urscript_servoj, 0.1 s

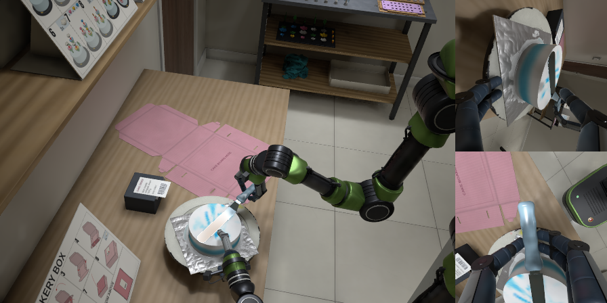R joints -9 5 117 -31 -85 -150, 529 -223 173, 5 -13 -99, -86 50 -11, 17, tips 0 -18 145, 12 17 146, -12 17 145. L joints -2 2 90 98 -62 87, 571 2 147, 37 -76 -54, 23 -48 84, 93, tips 0 56 145, 12 -54 147, -12 -55 146. Torso joints 668. Base. Camera 487 739 1221, 9 -73 -68, -98 -17 5
servoj([-0.1644, 0.0815, 2.0397, -0.5382, -1.4879, -2.6127]) # right
rq_move(220) # right
set_thumb([0.000, -0.018, 0.145]) # right
set_index([0.012, 0.017, 0.146]) # right
set_middle([-0.012, 0.017, 0.145]) # right
servoj([-0.0389, 0.0265, 1.5720, 1.7047, -1.0783, 1.5267]) # left
rq_move(67) # left
set_thumb([0.000, 0.056, 0.145]) # left
set_index([0.012, -0.054, 0.147]) # left
set_middle([-0.012, -0.055, 0.146]) # left
set_torso([0.668])
set_base([0.000, 0.000, 0.0000])

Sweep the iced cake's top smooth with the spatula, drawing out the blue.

servoj([-0.1213, 0.1333, 1.9757, -0.5158, -1.4562, -2.6368]) # right
rq_move(250) # right
set_thumb([0.000, 0.001, 0.137]) # right
set_index([0.012, 0.000, 0.139]) # right
set_middle([-0.012, 0.000, 0.138]) # right
servoj([-0.0388, 0.0271, 1.5541, 1.7187, -1.0818, 1.5112]) # left
rq_move(48) # left
set_index([0.012, -0.064, 0.145]) # left
set_middle([-0.012, -0.064, 0.145]) # left
set_base([0.000, 0.000, 0.0001])
